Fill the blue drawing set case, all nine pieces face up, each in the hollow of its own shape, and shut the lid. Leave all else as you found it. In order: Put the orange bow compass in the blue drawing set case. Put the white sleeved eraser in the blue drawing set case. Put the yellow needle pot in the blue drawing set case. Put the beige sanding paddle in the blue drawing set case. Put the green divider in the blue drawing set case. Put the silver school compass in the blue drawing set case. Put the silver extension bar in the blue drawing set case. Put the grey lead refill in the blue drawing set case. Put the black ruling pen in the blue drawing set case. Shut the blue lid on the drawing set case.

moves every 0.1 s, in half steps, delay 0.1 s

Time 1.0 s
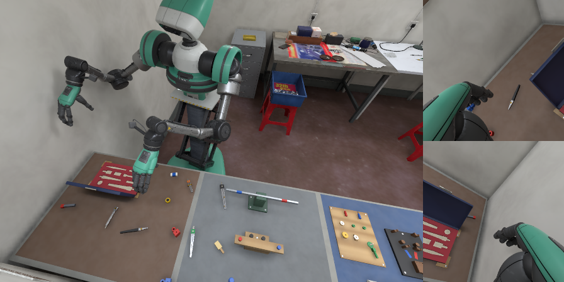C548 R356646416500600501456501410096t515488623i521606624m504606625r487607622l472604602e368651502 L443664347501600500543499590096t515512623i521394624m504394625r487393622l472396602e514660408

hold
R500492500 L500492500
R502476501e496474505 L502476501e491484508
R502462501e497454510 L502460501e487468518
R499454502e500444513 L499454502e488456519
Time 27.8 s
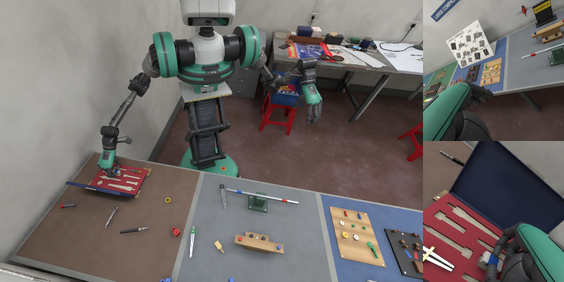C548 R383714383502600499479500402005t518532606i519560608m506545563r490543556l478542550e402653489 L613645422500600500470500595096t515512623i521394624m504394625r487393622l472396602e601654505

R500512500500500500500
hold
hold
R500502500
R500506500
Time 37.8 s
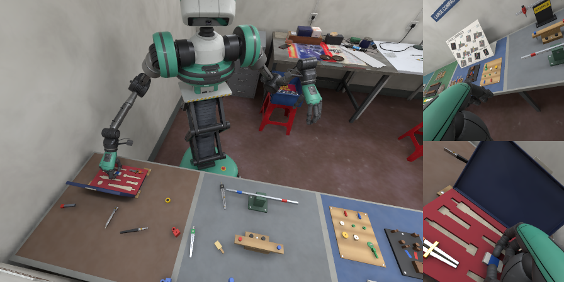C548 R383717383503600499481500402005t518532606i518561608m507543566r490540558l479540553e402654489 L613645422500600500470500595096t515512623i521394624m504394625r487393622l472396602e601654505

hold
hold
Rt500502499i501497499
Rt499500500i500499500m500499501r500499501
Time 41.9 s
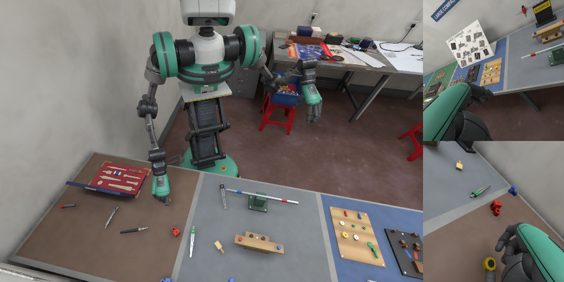C548 R455713349504600500512499401020t517522606i517572607m507543575r490540566l479539559e419666452 L613645422500600500470500595096t515512623i521394624m504394625r487393622l472396602e601654505

R489528492502508501500
R488540489502510501500
R494542495500506500500
R498530499
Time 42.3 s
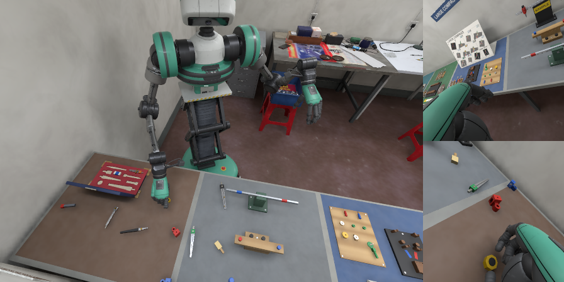C548 R454718348504600501507500400020t517522606i517572607m507543575r490540566l479539559e421666451 L613645422500600500470500595096t515512623i521394624m504394625r487393622l472396602e601654505

R500514500
hold
hold
Ri500500501
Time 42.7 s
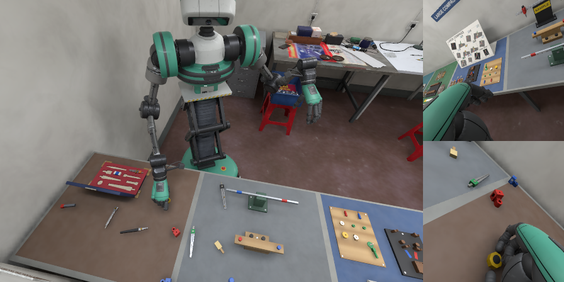C548 R453722347504600500506500400020t517522606i517571607m507543575r490540566l479539559e422667452 L613645422500600500470500595096t515512623i521394624m504394625r487393622l472396602e601654505

R500500500t500499501
R500492500i500501501
R499488502t501505501i501495501
Rt501511500i501489500
Rt500503499i500498499m500500499
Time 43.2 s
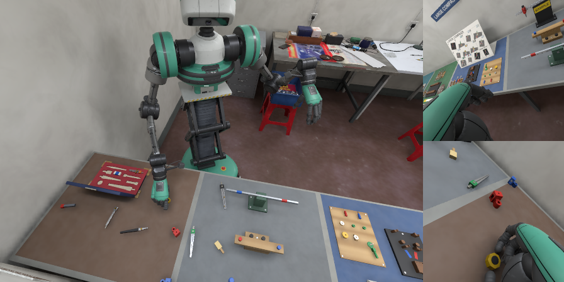C548 R453720347504600500506500400017t517524607i517569608m507543575r490540566l479539559e422667452 L613645422500600500470500595096t515512623i521394624m504394625r487393622l472396602e601654505

Rt500505497i500496497m500500497r500500497l500500498
Rt500497499i501497499m499500500r500500499l501500500
Rt500501499i501493499m500500498r500500498l500500499
Rt500504499i501491498m500500497r500500497l501500497
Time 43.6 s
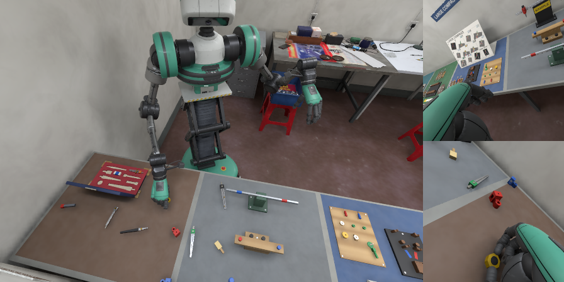C548 R453720347504600500506500400010t517528605i518564607m506543573r490540565l479539559e422666452 L613645422500600500470500595096t515512623i521394624m504394625r487393622l472396602e601654505

Rt500507498i501493497l501500497
Rt501509497i502491496m500500497r500500497
Ri502490496m500500497r500500497l500500498
Rm500500497l500500498
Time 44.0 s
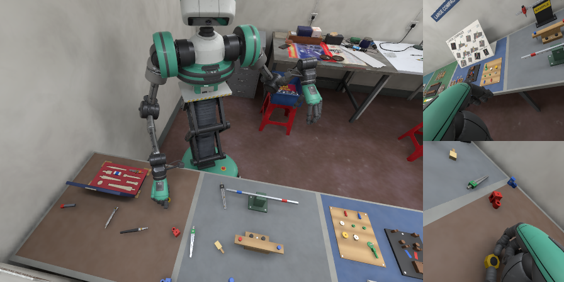C548 R453720347504600500506500400009t518529606i518563608m506543569r490540561l479539556e422666452 L613645422500600500470500595096t515512623i521394624m504394625r487393622l472396602e601654505

Ri501489495m500500497r500501497l500500498
Rm500500497r500501497l500501498
R500490500
R500468500i502489495m500501498r500501498l500501498
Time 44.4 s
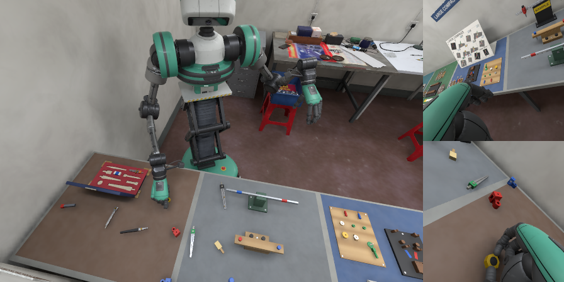C548 R453720348504600500506500400009t518529607i518563608m506543565r490541558l479540553e422666452 L613645422500600500470500595096t515512623i521394624m504394625r487393622l472396602e601654505

R498436499
R494406501
R478394506500496500500m500501499r500501499l500501499
R456394512499492502500
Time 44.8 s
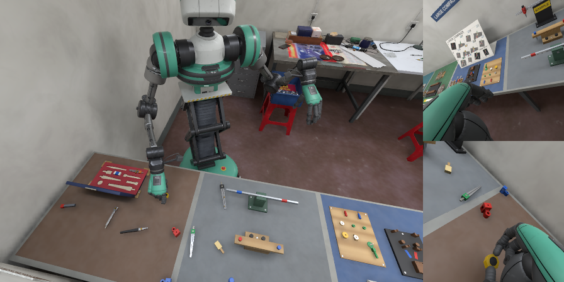C548 R452705348504600500506499400009t518529607i518563608m506544564r490542557l478541551e419665451 L613645422500600500470500595096t515512623i521394624m504394625r487393622l472396602e601654505

R427414521499488502500
R402442527498484503500
R386470532496480502500
R380488533496480502500
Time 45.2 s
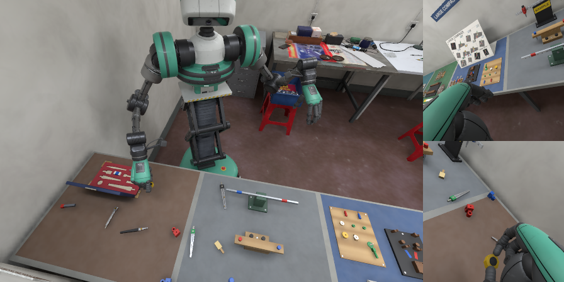C548 R436689352502600498516498401010t518529607i518563608m506545563r490542556l478542551e407660455 L613645422500600500470500595096t515512623i521394624m504394625r487393622l472396602e601654505

R378496533496480502500e456472552
R378500533496480502500e467476548
R379502535498480503500e473476540
R379500535496480505500
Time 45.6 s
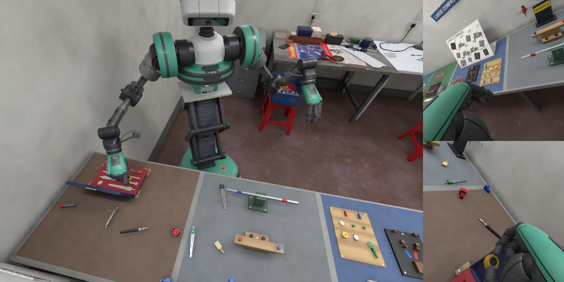C548 R410688359502600495531495405010t518529607i518563608m506545563r490542556l478542551e397653466 L613645422500600500470500595096t515512623i521394624m504394625r487393622l472396602e601655505

R379502535496480502500
R379504535496480502500
R382514534496480502500
R389534532496482502500
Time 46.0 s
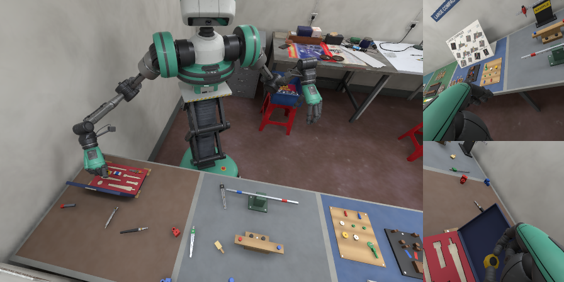C548 R384688366502600492545492411010t518529607i518563608m506545563r490542556l478542551e392649471 L613645422500600500470500595096t515512623i521394624m504394625r487393622l472396602e601654505

R408558526496484502500
R438582519498488503500
R467586510t498508495r499501500
R488572503
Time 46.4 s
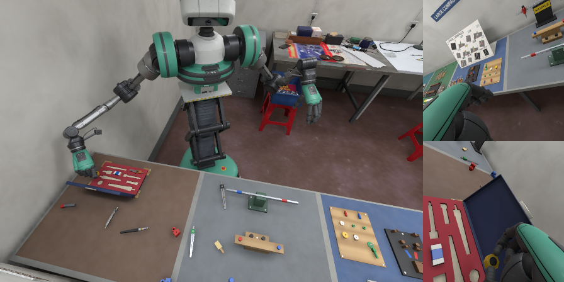C548 R367702371502599489554490416010t518529607i518563608m506545563r490542556l478542551e392648467 L613645422500600500470500595096t515512623i521394624m504394625r487393622l472396602e601654505

R497544500
R502520501
hold
R500500500500500500500
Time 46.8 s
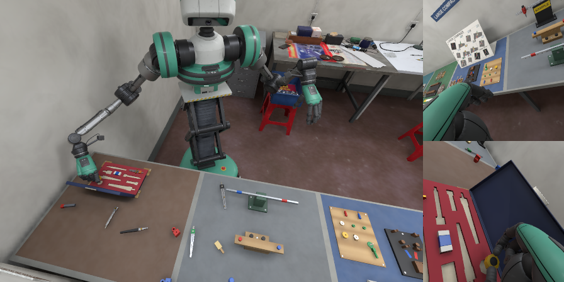C548 R366710371502599489554490416010t517529607i518563609m506545563r489543556l478542551e393650463 L613645422500600500470500595096t515512623i521394624m504394625r487393622l472396602e601654505

hold
hold
R498508493t500507496i502488494
R494520488
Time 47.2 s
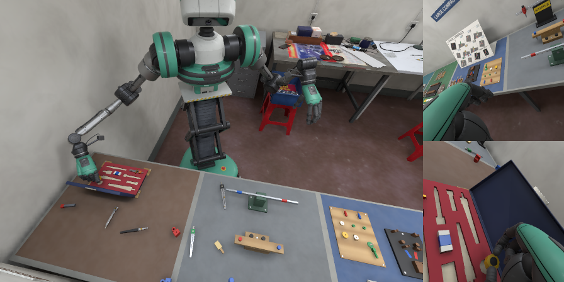C548 R366710371502599489554490416010t517529607i518563609m506545563r489543556l478542551e393650463 L613645422500600500470500595096t515512623i521394624m504394625r487393622l472396602e601654505

R496524489
R498522496
hold
R502504501
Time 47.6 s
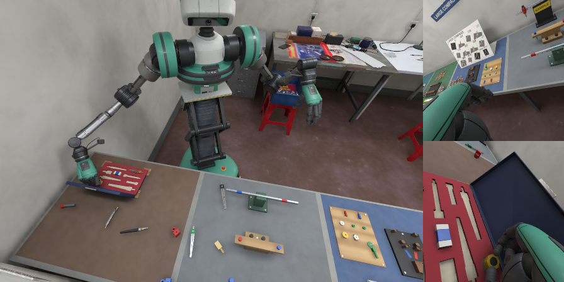C548 R365715369502599489554490416010t517529607i518563609m506545563r489543556l478542551e394650459 L613645422500600500470500595096t515512623i521394624m504394625r487393622l472396602e601654505

hold
hold
R500502500500502500500
R499506502500504500500
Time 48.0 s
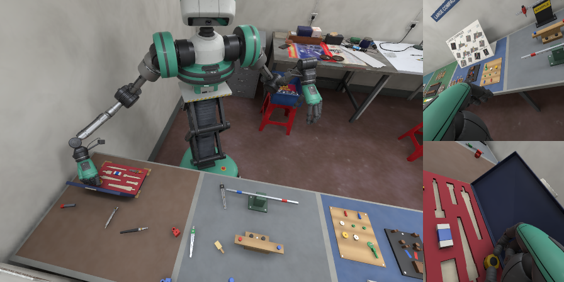C548 R365716370502599489554490416010t517529607i518563609m506545563r489543556l478542551e395650459 L613645422500600500470500595096t515512623i521394624m504394625r487393622l472396602e601654505

R499506502
R500504500
hold
hold
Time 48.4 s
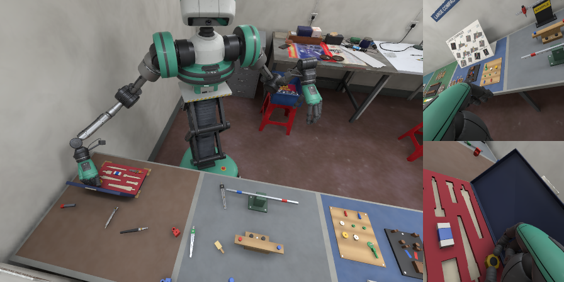C548 R365717370502599489553490416010t517529607i518563609m506545563r489543556l478542551e395651459 L613645422500600500470500595096t515512623i521394624m504394625r487393622l472396602e601654505

Rt500505498i502491495
Rt500502499i501497499
Rt500499500i500501500
Rt500498500
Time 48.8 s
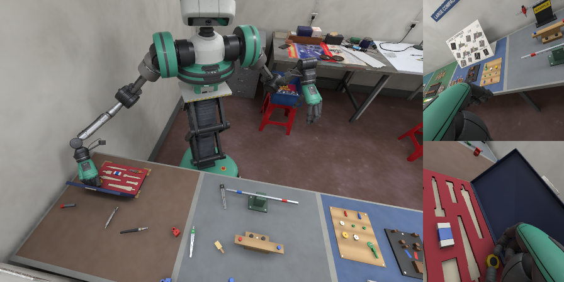C548 R365717370501599489553490416010t517529607i518563609m506545563r489543556l478542551e395651459 L613645422500600500470500595096t515512623i521394624m504394625r487393622l472396602e601654505

Rt500497500i499502500
Rt500497501i500503500
Rt500497500i500505500m500499502r500499502l500499501
Rt500499499i500504499m500499505r500497503l500499504
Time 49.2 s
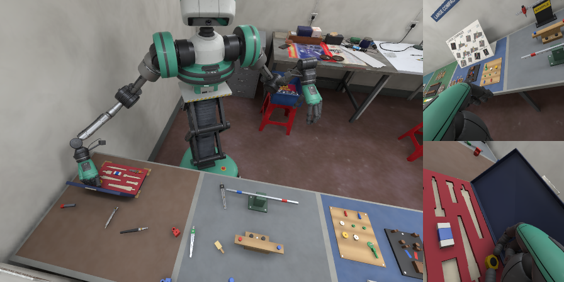C548 R365717370502599489553490416014t517526607i517566609m506545563r489543556l478542551e395651459 L613645422500600500470500595096t515512623i521394624m504394625r487393622l472396602e601654505

Rt500500499m500500506r501497504l500499503
Rm500500506r500499506l501499505
Rm500500506r500500505l501500503
Ri500499500m500499505r500499503l500500503
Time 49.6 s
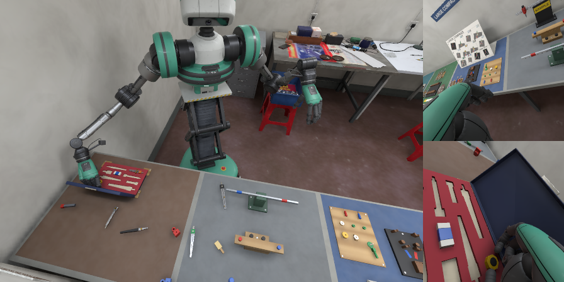C548 R365717370502599489553490416016t517525606i517569608m506544570r490540562l478540555e395651459 L613645422500600500470500595096t515512623i521394624m504394625r487393622l472396602e601654505

Rr500500502l500500502
Rr500500502
hold
R502496501l501500501
R507480500500500503500r500500501
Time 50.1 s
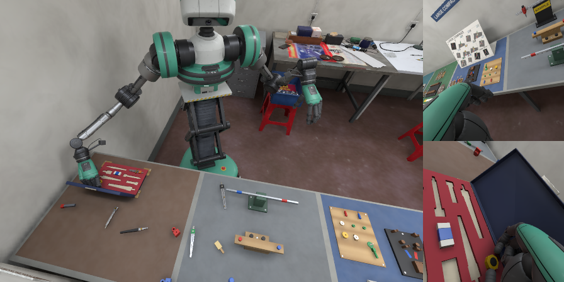C548 R365717370502599489553490416015t517525606i517568608m506543574r490540565l478540558e395651459 L613645422500600500470500595096t515512623i521394624m504394625r487393622l472396602e601654505

R517462498499498504500
R539446494496492505500l500499501
R562440491496484509500t500498500i499502500
R584444488493476512500
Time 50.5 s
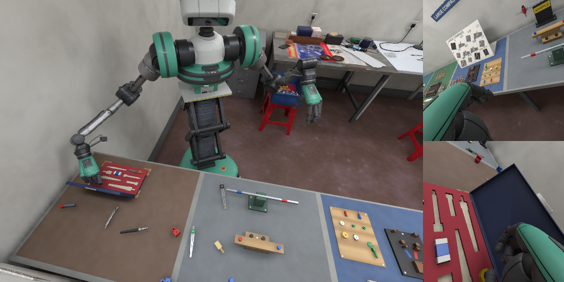C548 R371708369498599488556491418015t517526606i517568608m506543574r490540566l479539559e394651464 L613645422500600500470500595096t515512623i521394624m504394625r487393622l472396602e601654505

R600452483491470516500t500499500
R609464481488464516500
R612476481488458516500
R612486481486452515500
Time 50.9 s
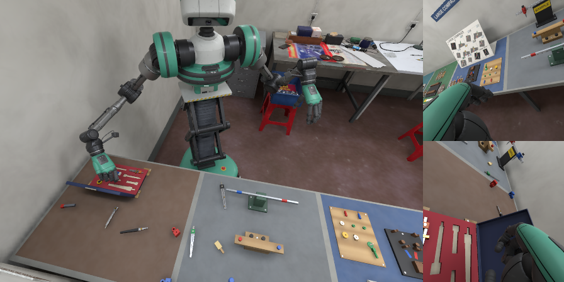C548 R392699365490597479575494434017t517524606i517570608m506543574r490540566l478539560e395651470 L613645422500600500470500595096t515512623i521394624m504394625r487393622l472396602e601654505

R610492480485448514500
R604498478486450509500
R593502479488454506500
R572502481492464504500
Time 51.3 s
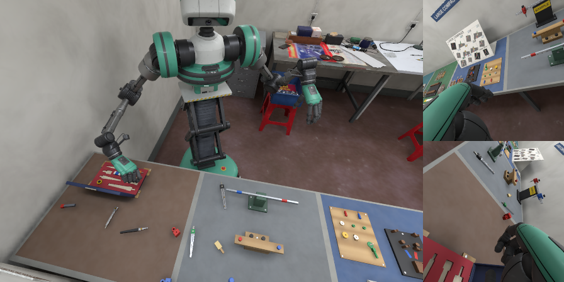C548 R415698361491593466594497466017t517524606i517570608m506543574r490540566l478539560e395652466 L613645422500600500470500595096t515512623i521394624m504394625r487393622l472396602e601654505

R548502486494474501500
R526500492
R508500499498496499500
hold
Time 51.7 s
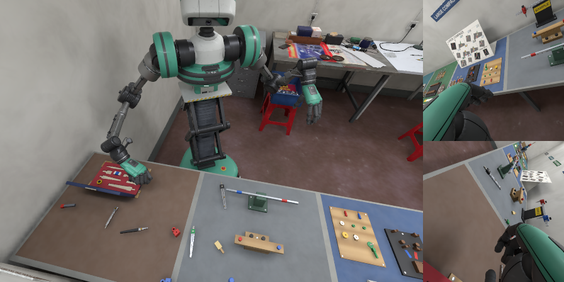C548 R424698358495592461598497481017t517524606i517570608m506543574r490540566l478539560e396652461 L613645422500600500470500595096t515512623i521394624m504394625r487393622l472396602e601654505

hold
hold
B504502501
B512505504
B521508507
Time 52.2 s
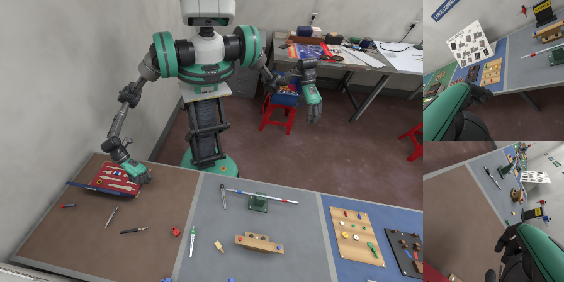C548 R424698358496592461598497481017t517524606i517570608m506543574r490540566l478539560e397652460 L614645422500600500470500595096t515512623i521394624m504394625r487393622l472396602e601654505

R505500494 B528511509
B534514511
B539517512
B542518513
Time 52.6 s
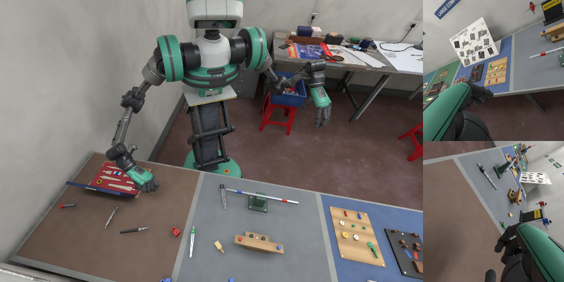C548 R436698346497592461599497484017t517524606i517570608m506543574r490540566l478539560e405652449 L623645415500600500467500594096t515512623i521394624m504394625r487393622l472396602e608654498

B542518514
B541517514
R500500500 B538516513
B534515511
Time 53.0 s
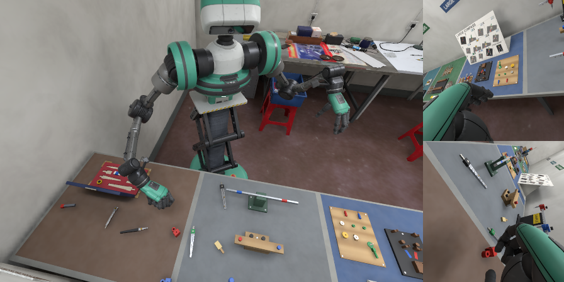C548 R455698329498592461599497488017t517524606i517570608m506543574r490540566l478539560e420652430 L639645405500600500463500593096t515512623i521394624m504394625r487393622l472396602e621654488

B529512509
B522509507
B513505504
B505502502
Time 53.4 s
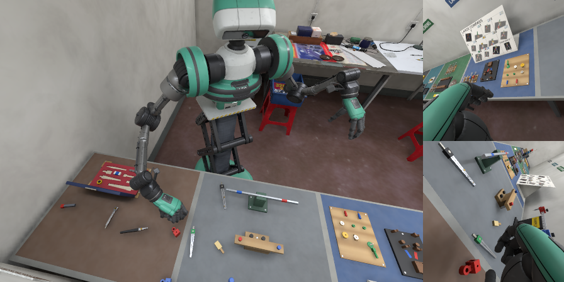C548 R469698317499592461600497491017t517524606i517570608m506543574r490540566l478539560e431652417 L651645399500600500461500592096t515512623i521394624m504394625r487393622l472396602e630654481

hold
hold
hold
hold
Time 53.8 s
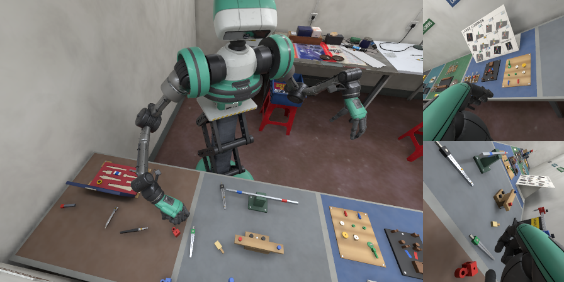C548 R469698317499592461600497491017t517524606i517570608m506543574r490540566l478539560e432652416 L651644399500600500460500592096t515512623i521394624m504394625r487393622l472396602e631654480

hold
hold
hold
R503500500500498500500
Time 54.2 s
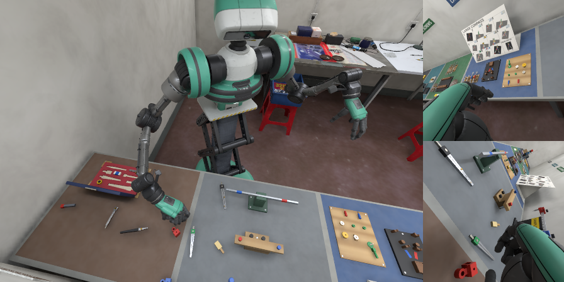C548 R470698316499592461600497491017t517524606i517570608m506543574r490540566l478539560e432652416 L652645398500600500460500592096t515512623i521394624m504394625r487393622l472396602e631654480

R525500494500488500500
R551502486497476500500
R578502469497462500500
R600506457500452500500
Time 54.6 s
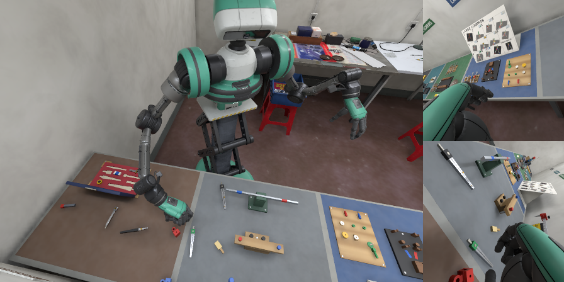C548 R475698315503592460600497500017t517524606i517570608m506543574r490540566l478539560e433653412 L651645399500600500460500592096t515512623i521394624m504394625r487393622l472396602e631654480

R611512448497446500500
R614522448493442500500
R605536453485444496500
R590550463480452493500
